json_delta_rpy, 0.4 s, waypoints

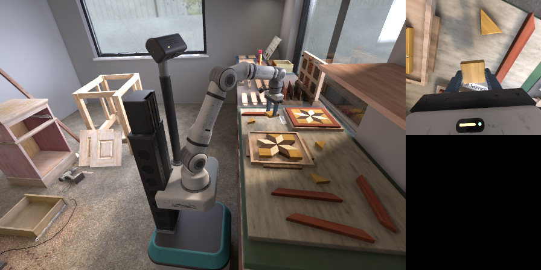R 472 367 98, 0 0 -100, -43 90 0, 53. Base. Camera 247 -729 630, -15 83 -54, 99 14 -5

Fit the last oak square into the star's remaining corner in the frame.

{"arm": {"position": {"x": -31.0, "y": -87.1, "z": 14.0}, "rotation": {"roll": -0.1, "pitch": -0.1, "yaw": 27.9}, "grip": 0.40}}
